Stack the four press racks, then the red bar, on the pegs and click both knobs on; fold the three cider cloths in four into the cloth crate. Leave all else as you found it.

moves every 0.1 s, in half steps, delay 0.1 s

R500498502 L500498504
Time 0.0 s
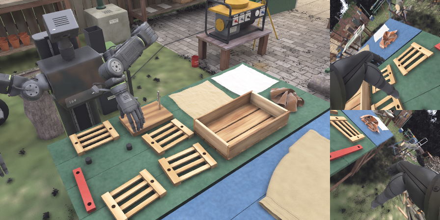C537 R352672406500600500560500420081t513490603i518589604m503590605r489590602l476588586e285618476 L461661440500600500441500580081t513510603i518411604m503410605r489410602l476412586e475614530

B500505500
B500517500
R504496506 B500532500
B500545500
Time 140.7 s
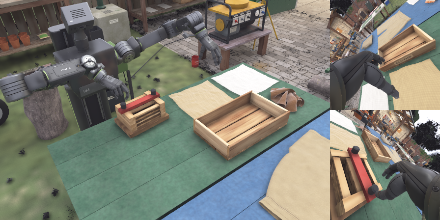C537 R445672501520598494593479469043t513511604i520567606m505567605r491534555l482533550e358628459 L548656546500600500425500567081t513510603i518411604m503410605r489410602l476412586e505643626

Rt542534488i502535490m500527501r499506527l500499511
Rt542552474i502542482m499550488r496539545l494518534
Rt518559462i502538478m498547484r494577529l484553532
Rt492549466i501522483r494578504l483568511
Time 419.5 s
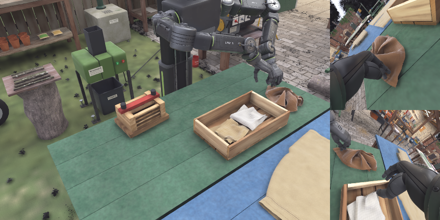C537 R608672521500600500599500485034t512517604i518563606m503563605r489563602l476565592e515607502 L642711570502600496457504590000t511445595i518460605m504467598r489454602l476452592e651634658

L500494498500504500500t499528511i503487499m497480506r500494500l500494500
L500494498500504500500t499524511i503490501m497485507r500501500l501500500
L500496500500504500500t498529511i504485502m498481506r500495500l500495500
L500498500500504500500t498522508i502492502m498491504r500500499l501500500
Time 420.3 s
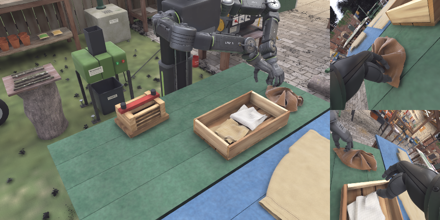C537 R608672521500600500599500485034t512517604i518563606m503563605r489563602l476565592e515607502 L642710570501600496461504592026t510479606i522441603m502441605r489441602l477439592e651633658

Li498495501m501496500
Lt501502499i498499501
Li498500501
hold
Lt501500500
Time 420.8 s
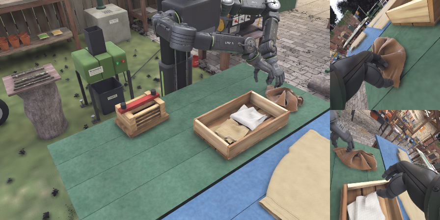C537 R608672521500600500599500485034t512517604i518563606m503563605r489563602l476565592e515607502 L642710570501600496461504592035t512485605i519437605m503437605r489436602l477435592e651633658

Lt502500500i499500501
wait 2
L496504500
L494508500500502500500
L494512500
L494514500500504500500
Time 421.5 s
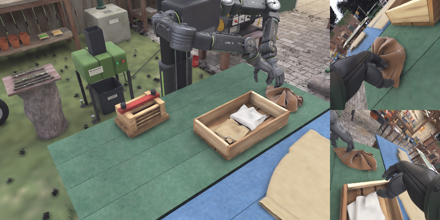C537 R608672521500600500599500485034t512517604i518563606m503563605r489563602l476565592e515607502 L642711570501600496462504592035t513485605i518437606m503437605r489436602l477435592e651634658

L496516500
L498514500
L498512500
L498508500
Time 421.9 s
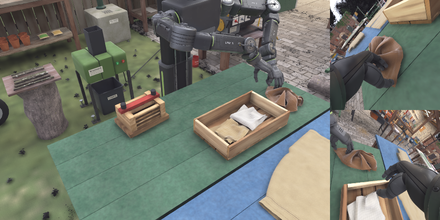C537 R608672521500600500599500485034t512517604i518563606m503563605r489563602l476565592e515607502 L642714570501600496463504593035t513485605i518437606m503437605r489436602l477435592e651635657

L498506500
hold
hold
hold
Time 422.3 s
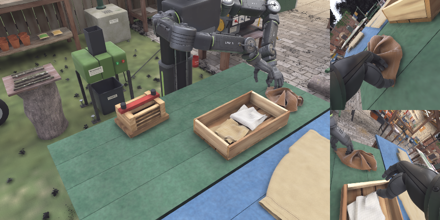C537 R608672521500600500599500485034t512517604i518563606m503563605r489563602l476565592e515607502 L642715570501600496463504593036t513485605i518437606m503437605r489436602l477435592e651635657

L498502500
Lt499500499
L498504500
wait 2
Lt500499500
L498504502
hold
Li500502499r500504500l500503500
Lt502479495i499512497m501505499r500506500l500506500
Lt505461484i499523493m501511497l500505500
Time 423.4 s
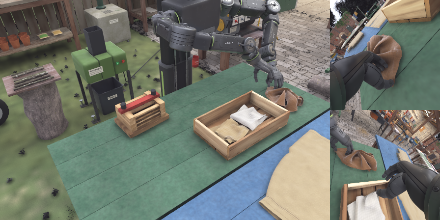C537 R608672521500600500599500485034t512517604i518563606m503563605r489563602l476565592e515607502 L642716570501600497463503593031t512483604i518440605m503437605r489439602l477438592e651635656

L500504500t507452473i499527490m501515496l500504500
Lt505466478i499521491m500514496r500505500l500505500
L498500500t503480489i499517494r500507500l500506500
L496502500t502489495i498516495m500503500r500508500l500507500
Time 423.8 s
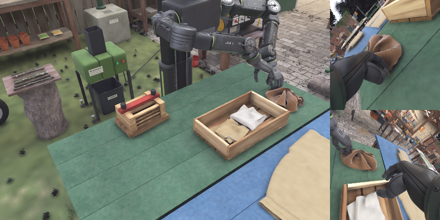C537 R608672521500600500599500485034t512517604i518563606m503563605r489563602l476565592e515607502 L642716570501600496463504593000t514454595i520449603m503452601r489445602l477444592e651636656

L496504500t501496499i497513496m500502501r500507500l500506500
Lt501501502i499511497m500500502r500505500l500506500
Lt500508505i499507499m500498503r500504500
Lt500509505i500505499m500497502r500502500l500502500
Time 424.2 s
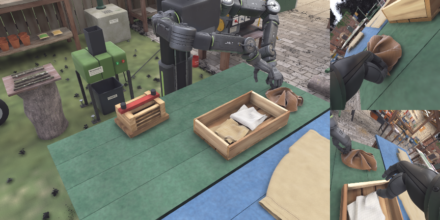C537 R608672521500600500599500485034t512517604i518563606m503563605r489563602l476565592e515607502 L642716569501600496463504593000t513456597i518450605m503453603r489453602l477451592e651636656

Lt500514506i500500499m500495502r500496500l500496500
Lt501516504i500495500m500493501r500491500l500493500
L498504504t500515503i500491501m500493501r500490500l500492500
Lt500516503i500490502m500492502l500493500
